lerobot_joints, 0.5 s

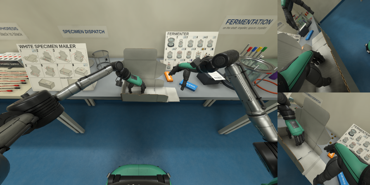R joints 35 41 -13 111 56 -79 13, 537 -208 965, 3 20 -98, 94 32 10, 96, tips 15 -12 123, 21 105 124, 4 106 126, -12 107 122, -28 104 102. L joints 71 24 -69 69 90 -63 -53, 568 14 840, 6 1 -100, -6 100 1, 60, tips 15 -9 124, 21 -84 125, 4 -84 126, -12 -85 122, -27 -85 110. Torso joints 245. Base. Head 0 40. Camera 138 0 1296, 68 0 -73, 0 -100 0
{"right_j1.pos": 34.9, "right_j2.pos": 41.5, "right_j3.pos": -12.8, "right_j4.pos": 111.5, "right_j5.pos": 55.6, "right_j6.pos": -79.2, "right_j7.pos": 12.7, "right_grip.pos": 100, "right_thumb_x.pos": 15.5, "right_thumb_y.pos": -12.5, "right_thumb_z.pos": 122.7, "right_index_x.pos": 20.9, "right_index_y.pos": 105.4, "right_index_z.pos": 124.3, "right_middle_x.pos": 3.7, "right_middle_y.pos": 105.8, "right_middle_z.pos": 125.8, "right_ring_x.pos": -12.4, "right_ring_y.pos": 107.1, "right_ring_z.pos": 121.7, "right_little_x.pos": -28.0, "right_little_y.pos": 104.4, "right_little_z.pos": 102.1, "left_j1.pos": 70.6, "left_j2.pos": 23.6, "left_j3.pos": -68.7, "left_j4.pos": 69.2, "left_j5.pos": 90.0, "left_j6.pos": -63.2, "left_j7.pos": -52.8, "left_grip.pos": 62, "left_thumb_x.pos": 14.8, "left_thumb_y.pos": -9.3, "left_thumb_z.pos": 124.2, "left_index_x.pos": 21.0, "left_index_y.pos": -84.1, "left_index_z.pos": 125.3, "left_middle_x.pos": 4.3, "left_middle_y.pos": -84.0, "left_middle_z.pos": 125.6, "left_ring_x.pos": -12.3, "left_ring_y.pos": -84.8, "left_ring_z.pos": 121.8, "left_little_x.pos": -27.1, "left_little_y.pos": -85.0, "left_little_z.pos": 110.4, "t1.pos": 244.8, "forward.pos": 0.0, "left.pos": 0.0, "turn_left.pos": 0.0, "pan.pos": 0.0, "tilt.pos": 40.0}

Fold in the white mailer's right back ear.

{"right_j1.pos": 35.1, "right_j2.pos": 41.3, "right_j3.pos": -12.9, "right_j4.pos": 111.1, "right_j5.pos": 55.6, "right_j6.pos": -79.2, "right_j7.pos": 12.5, "right_grip.pos": 100, "right_thumb_x.pos": 15.5, "right_thumb_y.pos": -12.6, "right_thumb_z.pos": 122.6, "right_index_x.pos": 20.9, "right_index_y.pos": 105.5, "right_index_z.pos": 124.3, "right_middle_x.pos": 3.5, "right_middle_y.pos": 105.5, "right_middle_z.pos": 125.7, "right_ring_x.pos": -12.3, "right_ring_y.pos": 107.2, "right_ring_z.pos": 121.7, "right_little_x.pos": -27.9, "right_little_y.pos": 104.7, "right_little_z.pos": 102.4, "left_j1.pos": 69.7, "left_j2.pos": 23.0, "left_j3.pos": -68.8, "left_j4.pos": 67.9, "left_j5.pos": 89.8, "left_j6.pos": -62.5, "left_j7.pos": -54.0, "left_grip.pos": 63, "left_thumb_x.pos": 14.7, "left_thumb_y.pos": -9.0, "left_thumb_z.pos": 124.3, "left_index_x.pos": 20.6, "left_index_y.pos": -84.3, "left_index_z.pos": 125.9, "left_middle_x.pos": 4.4, "left_middle_y.pos": -84.1, "left_middle_z.pos": 125.7, "left_ring_x.pos": -12.3, "left_ring_y.pos": -85.2, "left_ring_z.pos": 121.9, "left_little_x.pos": -27.7, "left_little_y.pos": -88.8, "left_little_z.pos": 109.2, "t1.pos": 244.7, "forward.pos": 0.0, "left.pos": 0.0, "turn_left.pos": 0.0, "pan.pos": 0.0, "tilt.pos": 39.9}
